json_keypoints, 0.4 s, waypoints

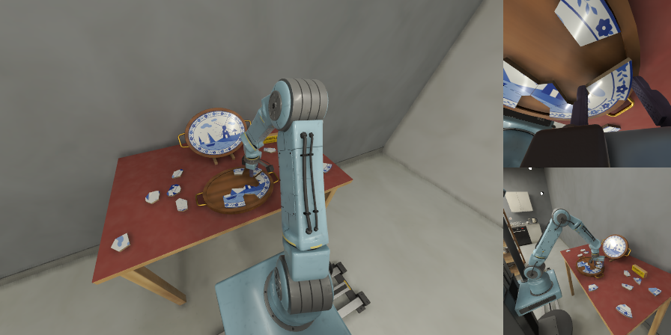R 521 -68 51, 0 0 -100, 72 -70 0, 59. Base. Camera 15 152 626, 66 -29 -69, -40 -92 0
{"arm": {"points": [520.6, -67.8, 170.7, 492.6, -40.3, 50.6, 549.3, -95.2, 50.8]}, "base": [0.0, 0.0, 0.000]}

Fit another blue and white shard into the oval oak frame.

{"arm": {"points": [521.3, -69.1, 159.7, 494.5, -42.6, 39.6, 549.0, -95.6, 39.8]}, "base": [0.0, 0.1, 0.000]}
